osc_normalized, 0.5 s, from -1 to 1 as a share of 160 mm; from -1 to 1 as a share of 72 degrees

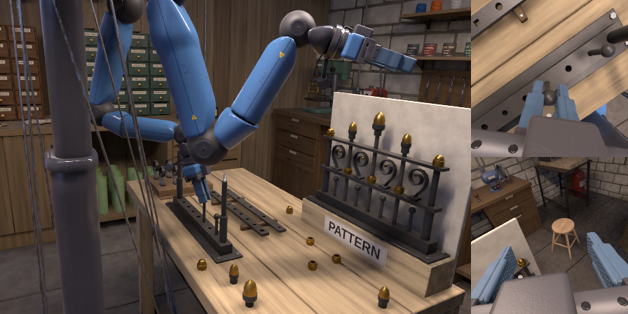R 491 -495 578, 79 -54 -29, -57 -82 0, 94. L 276 26 128, 23 -23 -95, -70 -71 0, 18. Base. Camera -166 -1034 573, 45 86 -25, 89 -45 3

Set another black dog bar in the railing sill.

[0.000, 0.000, 0.000, 0.000, 0.000, 0.000, -1.00, 0.002, 0.000, -0.078, 0.000, 0.000, 0.000, 1.00, 0.000, 0.000, 0.000]
